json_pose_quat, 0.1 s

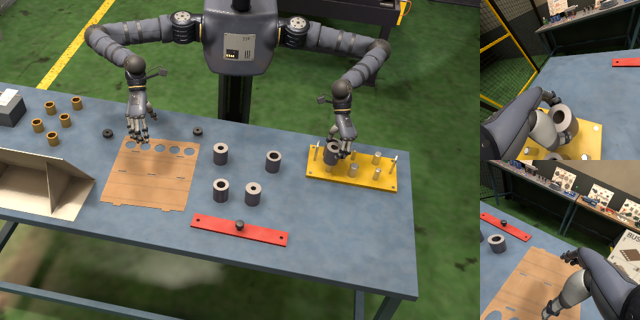R 523 -306 195, 5 29 -96, 98 -18 0, 96, tips 15 -12 123, 21 106 124, 4 106 125, -13 107 122, -28 104 102. L 530 353 127, 13 -24 -96, -88 -48 1, 48, tips 14 -14 124, 23 -76 125, 6 -77 126, -10 -43 56, -22 -42 51. Base. Camera 1790 -55 1371, -69 4 -72, 0 100 5
{"right": {"position": [0.523, -0.306, 0.195], "rotation": [0.094, -0.759, -0.635, -0.113], "gripper": 0.096, "thumb": [0.015, -0.012, 0.123], "index": [0.021, 0.106, 0.124], "middle": [0.004, 0.106, 0.125], "ring": [-0.013, 0.107, 0.122], "little": [-0.028, 0.104, 0.102]}, "left": {"position": [0.530, 0.353, 0.127], "rotation": [0.073, 0.852, -0.505, 0.118], "gripper": 0.048, "thumb": [0.014, -0.014, 0.124], "index": [0.023, -0.076, 0.125], "middle": [0.006, -0.077, 0.126], "ring": [-0.010, -0.043, 0.056], "little": [-0.022, -0.042, 0.051]}, "base": [0.000, 0.000, 0.000]}

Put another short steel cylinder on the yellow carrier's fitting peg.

{"right": {"position": [0.522, -0.307, 0.195], "rotation": [0.094, -0.758, -0.635, -0.114]}, "left": {"position": [0.529, 0.353, 0.129], "rotation": [0.064, 0.853, -0.506, 0.108], "gripper": 0.033, "thumb": [0.020, -0.057, 0.110], "index": [0.021, -0.053, 0.119], "middle": [0.006, -0.056, 0.119], "little": [-0.021, -0.041, 0.051]}}
